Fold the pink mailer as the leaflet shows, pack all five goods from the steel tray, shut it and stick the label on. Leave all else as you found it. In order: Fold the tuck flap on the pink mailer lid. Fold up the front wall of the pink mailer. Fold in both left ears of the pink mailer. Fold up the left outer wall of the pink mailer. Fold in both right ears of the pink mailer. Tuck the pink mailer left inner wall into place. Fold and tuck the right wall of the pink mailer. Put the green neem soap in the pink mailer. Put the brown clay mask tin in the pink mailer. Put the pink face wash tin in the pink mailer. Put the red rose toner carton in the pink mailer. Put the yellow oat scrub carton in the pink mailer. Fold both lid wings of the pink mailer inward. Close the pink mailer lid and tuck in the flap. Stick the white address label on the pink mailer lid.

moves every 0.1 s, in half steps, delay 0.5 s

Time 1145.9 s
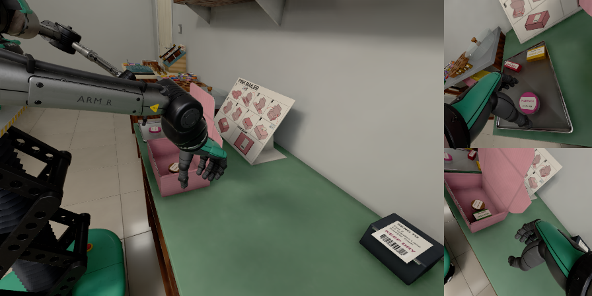C529 R490576348486599501555507583043t515518625i521576625m504576625r488577622l473578609e429502268 L429601481500600500431500428094t515508624i521398626m504399626r488399622l472401605e337522496

Lt500490500i500510500m500512500r500512500l500503500
Lt500502500i500510500m500501500r500505500l500503500
Lt500502500i500502500m500501499l500499500
Lt500494499m500502498
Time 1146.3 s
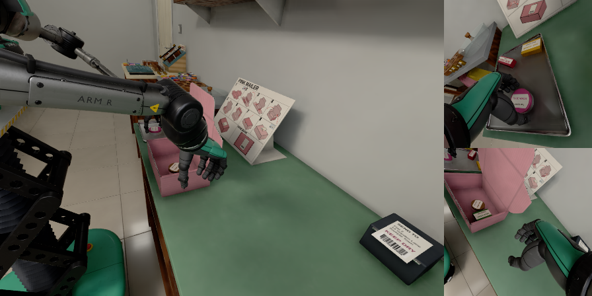C529 R490576348486599501555507583043t515518625i521576625m504576625r488577622l473578609e429502268 L429611481500600500431500428069t515495625i521408626m504412626r488412622l473414609e339527495

Lt501484498i500501499m500505498
Lt501481498i500505499m500505499
Lt500485498i500507499m500506499
Lt500484498i500510499m500510499r500503500l500503500
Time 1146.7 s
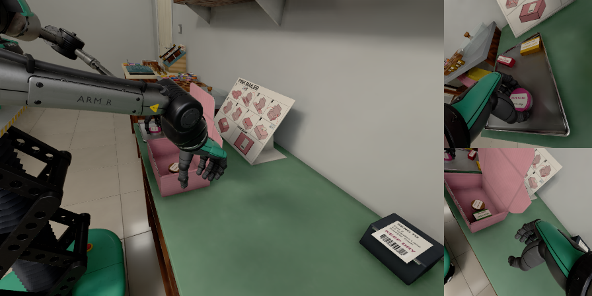C529 R490576348486599501555507583043t515518625i521576625m504576625r488577622l473578609e429502268 L429611481500600500431500428056t515491625i521420626m504420626r488424622l473422610e339527494

Lm500511499
hold
L500494500
L500472500e498482506
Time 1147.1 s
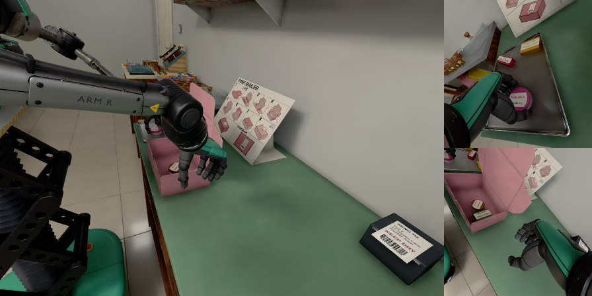C529 R490576348486599501555507583043t515518625i521576625m504576625r488577622l473578609e429502268 L429611481500600500431500428053t516486624i521418625m504419625r488423622l473421609e339527494

L501446498
L507426488t499483497
L515420474
L527436448500506500500
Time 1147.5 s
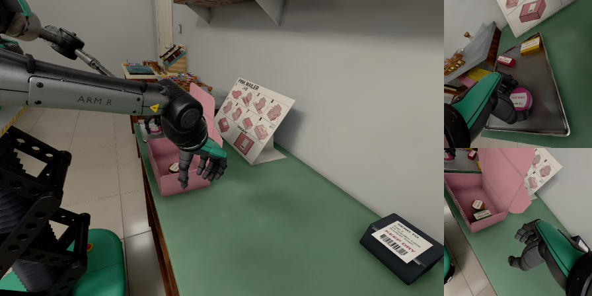C529 R490576348486599501555507583043t515518625i521576625m504576625r488577622l473578609e429502268 L429611481500600500431500428052t516487624i521419625m504420626r488426622l473424609e339527494

L540458427499512502500
L547476415499514502500e565512487
L550484407500516500500e574514481
L549488405500516500500e576518475
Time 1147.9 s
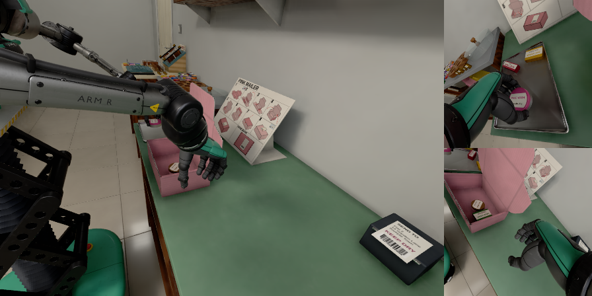C529 R490576348486599501555507583043t515518625i521576625m504576625r488577622l473578609e429502268 L431597478500600500431501428052t515487624i521420625m504421626r488426622l473424609e339522496

L549490405500516500500e577520468
L551488406500518500500e576516462
L552486404500518500500e574512458
L551488403498516499500e573512453
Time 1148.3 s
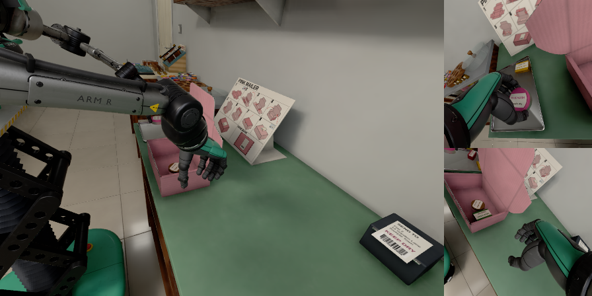C529 R490576348486599501555507583043t515518625i521576625m504576625r488577622l473578609e429502268 L439591463500600500425500434052t515487624i521420625m504421626r488426622l473424609e347524495

L548490406498516499500e569510449
L543498417500514500500e559510452
L536502432501512498500e545508457
L520504460e525506474
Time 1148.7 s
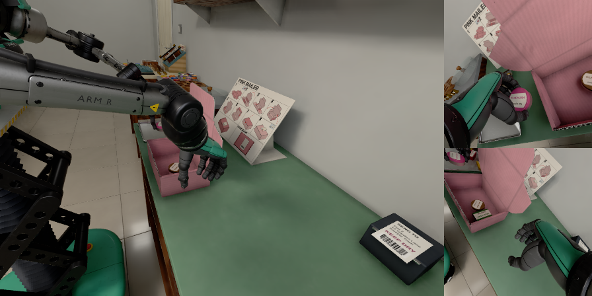C529 R490576348486599501555507583043t515518625i521576625m504576625r488577622l473578609e429502268 L451588440500600500416500446052t515487624i521420625m504421626r488426622l473424609e369528485

L507500488498502499500
hold
hold
hold
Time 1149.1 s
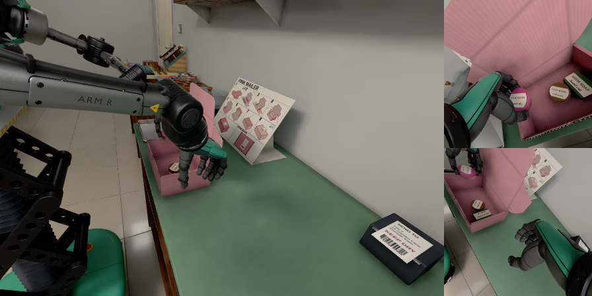C529 R490576348486599501555507583043t515518625i521576625m504576625r488577622l473578609e429502268 L461587421499600501411500455052t515487624i521420625m504421626r488426622l473424609e382530475

hold
L500528500
L499558502
L497572500
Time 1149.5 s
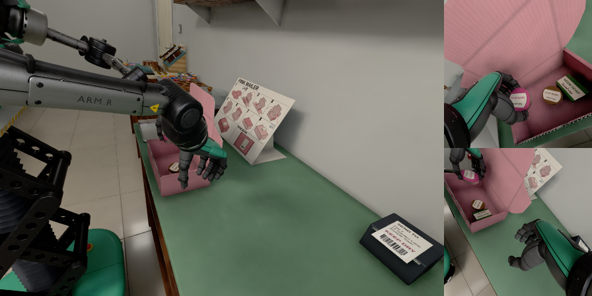C529 R490576348486599501555507583043t515518625i521576625m504576625r488577622l473578609e429502268 L462587420500600500410500456052t515487624i521420625m504421626r488426622l473424609e383530474

L499568502e497522488
L500562500
L498552499
L498540499
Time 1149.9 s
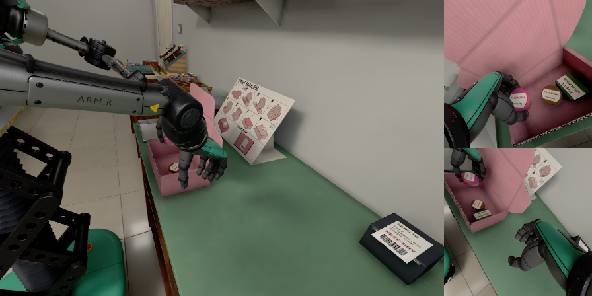C529 R490576348486599501555507583043t515518625i521576625m504576625r488577622l473578609e429502268 L462592420500600500410500456052t515487624i521420625m504421626r488426622l473424609e383531473

L499526502
L499512502
hold
hold
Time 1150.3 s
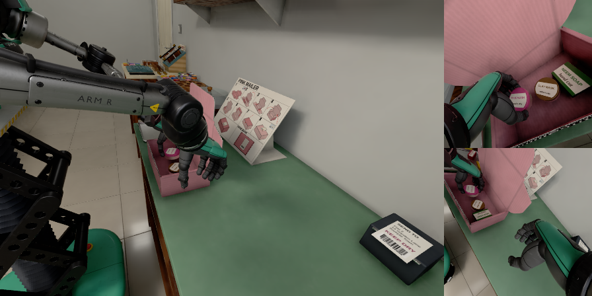C529 R490576348486599501555507583043t515518625i521576625m504576625r488577622l473578609e429502268 L462607420500600500410500456052t515487624i521420625m504421626r488426622l473424609e381538470

hold
hold
L500500500t500491499i499504500m501505499
Lt499500500i500501500m500501500
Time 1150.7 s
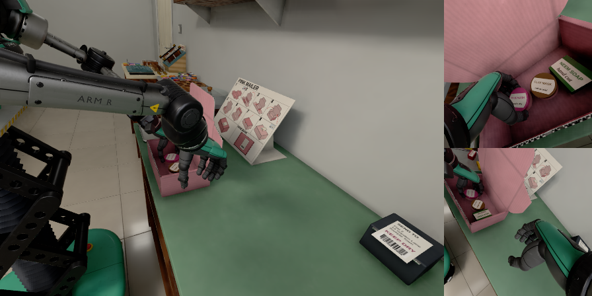C529 R490576348486599501555507583043t515518625i521576625m504576625r488577622l473578609e429502268 L462611420500600500410500456052t515487624i521420625m504421626r488426622l473424609e381540469

Lt500501500i500499500m500499500r500499500l500499500
Lt500501500i500498500m500498500r500498500l500498500
Lt500501500i500497500m500497500r500497500l500497500
Lt500502500i500497500m500497500r500496500l500496500
Lt500505500i500494500m500494500r500489500l500489500
Li500496500r500489500
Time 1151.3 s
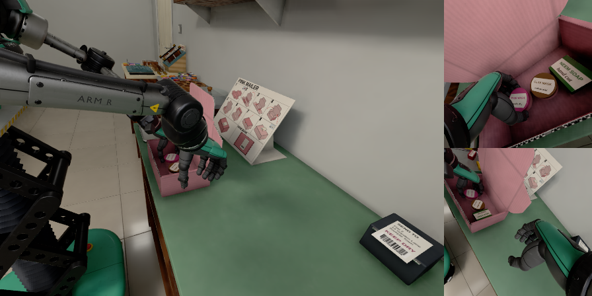C529 R490576348486599501555507583043t515518625i521576625m504576625r488577622l473578609e429502268 L462611420500600500410500456054t515489624i521419625m504420626r488426622l473424609e381540469

Lt500503500m500497499
Ll500498499
hold
Lt500499500
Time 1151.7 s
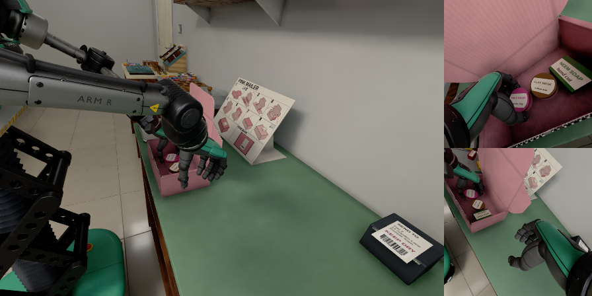C529 R490576348486599501555507583043t515518625i521576625m504576625r488577622l473578609e429502268 L462611420500600500410500456059t515491624i521416625m504417626r488422622l473420610e381540469

hold
hold
L500482500
L500452500
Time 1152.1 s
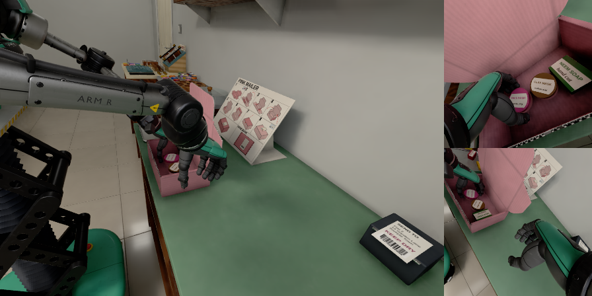C529 R490576348486599501555507583043t515518625i521576625m504576625r488577622l473578609e429502268 L462611420500600500410500456067t515494624i521413625m504413625r487412622l473412610e381540469

L500422500e506466519
L499404502e508458523
L491412518500504500500e492460534
L475442546500510500500e466466552
L463466572500516500500
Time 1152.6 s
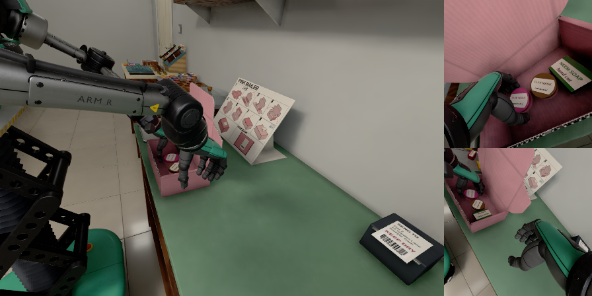C529 R490576348486599501555507583043t515518625i521576625m504576625r488577622l473578609e429502268 L462608420500600500410500456066t515494624i521413625m504413625r487412622l473414610e381538470

L454488591500518500500
L453498599500520500500
L455502603499522502500e405466553
L469502604500522500500e416462542
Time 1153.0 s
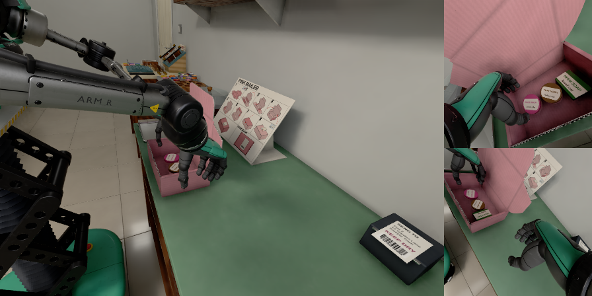C529 R490576348486599502555507583043t515518625i521576625m504576625r488577622l473578609e429502268 L460590423501600500409501458066t515494624i521413625m504413625r488412622l473414610e378530478

L487504608500522500500
L503508610500524500500
L517504613500524500500
L523504612500526500500
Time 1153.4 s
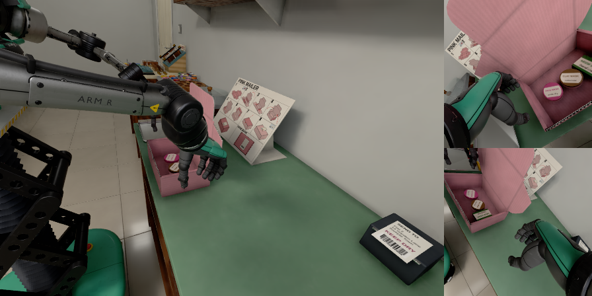C529 R490576348486599501555507583043t515518625i521576625m504576625r488577622l473578609e429502268 L452588440501600500405501469066t515494624i521413625m504413625r488412622l473414610e364526489

L526504612500526497500
L526504612500524497500
L526502612501524498500
L525506606501524498500
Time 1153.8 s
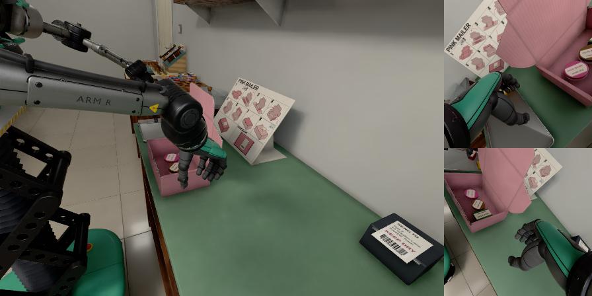C529 R490576348486599501555507583043t515518625i521576625m504576625r488577622l473578609e429502268 L448589463500600500401500486066t515494624i521413625m504413625r488412622l473414610e348519496

L521512601503524500500
L516528582503518500500
L508548559501508498500
L501548536
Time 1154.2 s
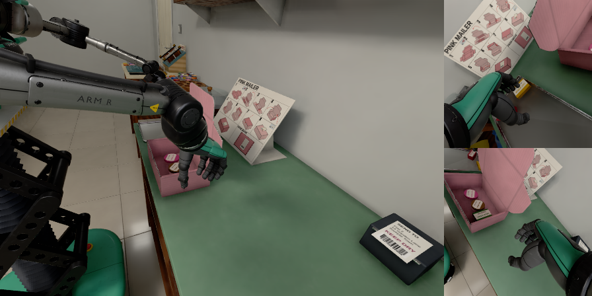C529 R490576348486599501555507583043t515518625i521576625m504576625r488577622l473578609e429502268 L454591491500600500400500507066t515494624i521413625m504413625r488412622l473414610e350517496

L499526514
hold
hold
hold
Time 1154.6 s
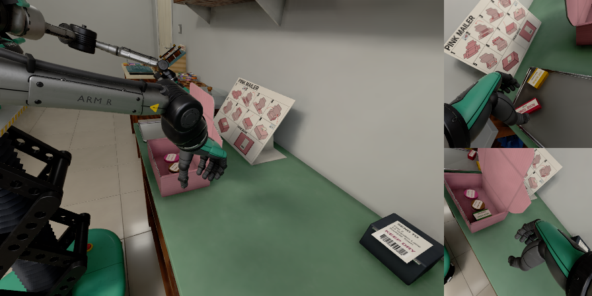C529 R490576348486599501555507583043t515518625i521576625m504576625r488577622l473578609e429502268 L458594509500600500402500522066t515494624i521413625m504413625r488412622l473414610e358522492

L499500502500502500500
L500510500t500494500i500506500m500506500r500505500l499501499
L500532497t500488500i500512500m500511500r500511500l499506499
L501546496t500487500i500512500m500512500r500512500l499506499
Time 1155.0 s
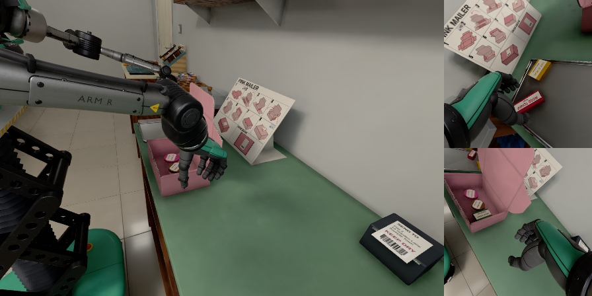C529 R490576348486599501555507583043t515518625i521576625m504576625r488577622l473578609e429502268 L458600513500600500403500522066t515494624i521413625m504413625r488412622l473414610e362526489

L501550496t500489500i500512500m500512500r500512500
L502538497t500490500i500512500m500512500r500512500l500507499
L501518498t500491500i500512500m500512500r500513500l500511500
Lt500491500i500511500m500511500r500512500l500512500
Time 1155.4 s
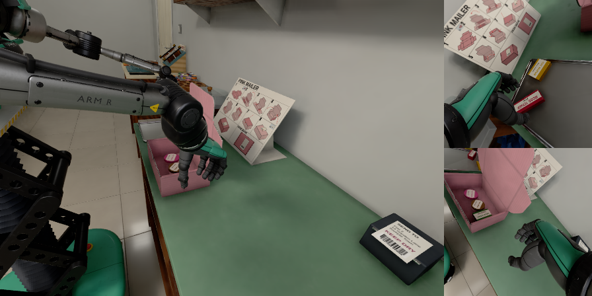C529 R490576348486599501555507583043t515518625i521576625m504576625r488577622l473578609e429502268 L458602513500600500403500523060t515491624i521416625m504416625r488415622l473416611e363528488

Lt500499500i500501500m500500499r500505500l500509500
Lt501491498i500503499m500499499
Lt501483495i500505497m500500498r500500499
Lt501481495i499508497m500503499r500502499
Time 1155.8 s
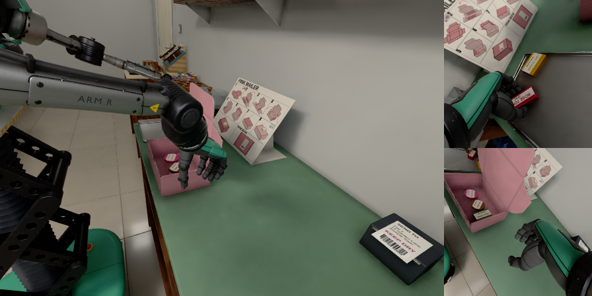C529 R490576348486599501555507583043t515518625i521576625m504576625r488577622l473578609e429502268 L458611512500600499403500524034t515478624i521429625m504429625r488428622l473422609e367532485

Lt500481495i499511497m500506499r500504499l500502500
L500500500r501504499l500503500
Li500512497e500492503
hold
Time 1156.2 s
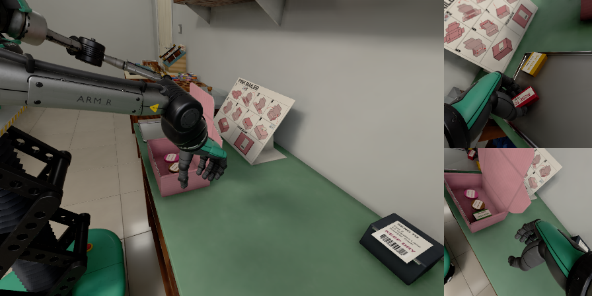C529 R490576348486599501555507583043t515518625i521576625m504576625r488577622l473578609e429502268 L458611512500600500403500523029t515478625i521434626m504434625r487436623l473435609e367532485

hold
hold
L500474500
L500446497
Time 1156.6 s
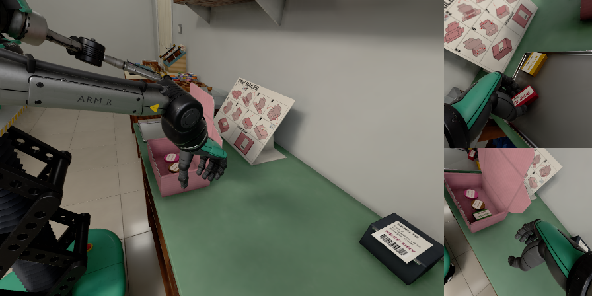C529 R490576348486599501555507583043t515518625i521576625m504576625r488577622l473578609e429502268 L459611512500600500403500523027t516475624i520433626m503434625r487436622l473437609e367531485

L500426490
L501424476500498500500t499482495m501505498
L499434452500494500500
L491452428499492502500
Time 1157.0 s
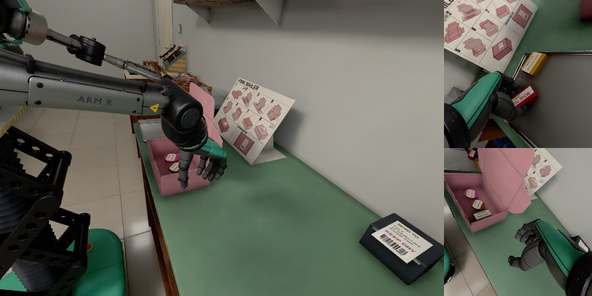C529 R490576348486599501555507583043t515518625i521576625m504576625r488577622l473578609e429502268 L459611512500600500403500523027t516476624i521433626m503434625r488436622l473438609e367531485

L485470411499488502500
L482484401497482500500e466470515
L481490396497476500500e477474510
L479492394499472502500
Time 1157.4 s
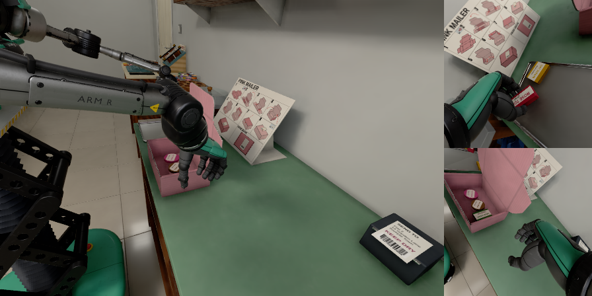C529 R490576348486599501555507583043t515518625i521576625m504576625r488577622l473578609e429502268 L459597510500600500403500523027t516476624i521433626m504434625r488435622l473438609e360524491

L478494396499470502500
L480492400499468502500t498482495
L483492400499466502500
L487492400499468502500
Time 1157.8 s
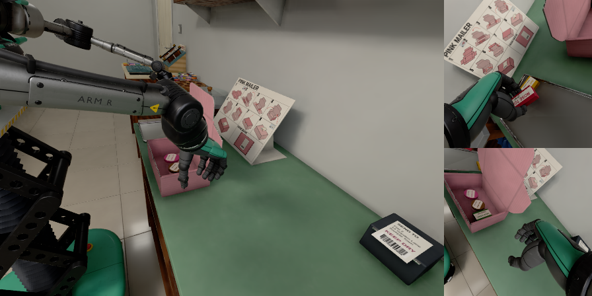C529 R490576348486599501555507583043t515518625i521576625m504576625r488577622l473578609e429502268 L455590489500600501401500511027t516476624i521434626m504434625r488435622l473438609e350515496

L502492401500474500500
L516496402500482500500e569520472
L531498403499488502500e581516463
L539498405499490502500e582518454
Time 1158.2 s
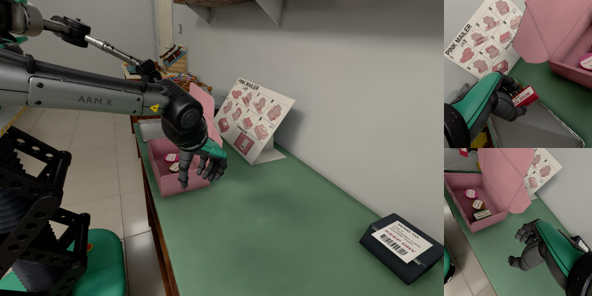C529 R490576348486599501555507583043t515518625i521576625m504576625r488577622l473578609e429502268 L451588467500600501401500487027t515476624i521434625m504434625r488435622l473438609e351517496

L539496405500492500500e581520446
L539496405500492500500e577518441
L539496405500492500500e575516434
L539496405500492500500e571514429
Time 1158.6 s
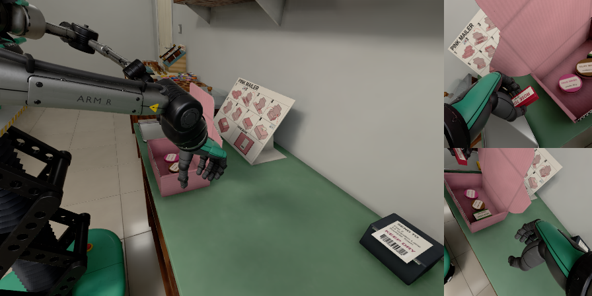C529 R490576348486599501555507583043t515518625i521576625m504576625r488577622l473578609e429502268 L452587448501600500404501471027t515476624i521434625m504434625r488435622l473438609e360521492

L538496406500492500500e566512422
L539498409500492500500e560510417
L534504418500492500500e547508421
L526510432500494500500
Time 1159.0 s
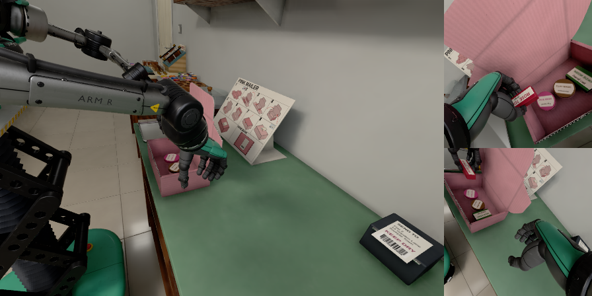C529 R490576348486599501555507583043t515518625i521576625m504576625r488577622l473578609e429502268 L460586428500600500407500464027t515476624i521434625m504434625r488435622l473438609e378525481

L515508461
hold
hold
hold
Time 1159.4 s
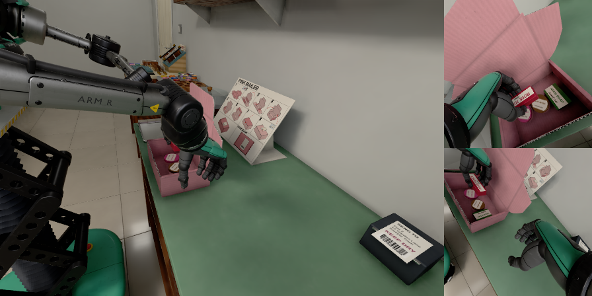C529 R490576348486599501555507583043t515518625i521576625m504576625r488577622l473578609e429502268 L470586405500600500409500458027t515476624i521434625m504434625r488435622l473438609e395528460

hold
hold
L500530500
L500560500
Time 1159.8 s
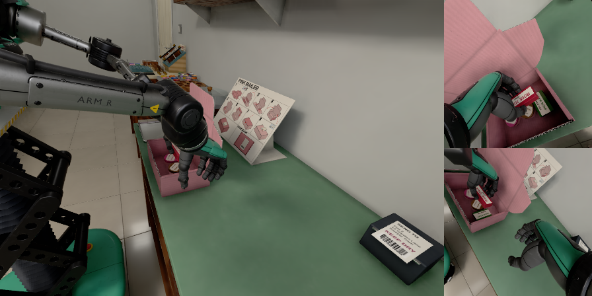C529 R490576348486599501555507583043t515518625i521576625m504576625r488577622l473578609e429502268 L473587397500600500410500456027t515476624i521434625m504434625r488435622l473438609e397529454

L499566502
L499556502i500510498e497518488
L498542499
L498528499
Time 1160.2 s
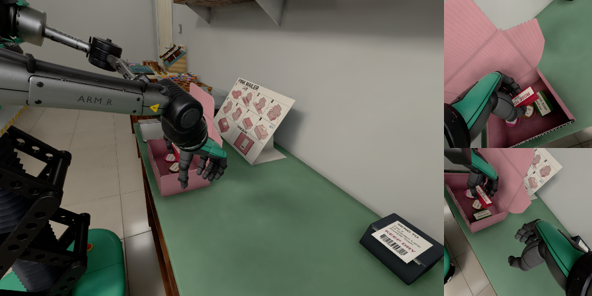C529 R490576348486599501555507583043t515518625i521576625m504576625r488577622l473578609e429502268 L473587398500600500410500456027t515476624i521434625m504434625r488435622l473438609e397529455

L500514500
hold
hold
hold
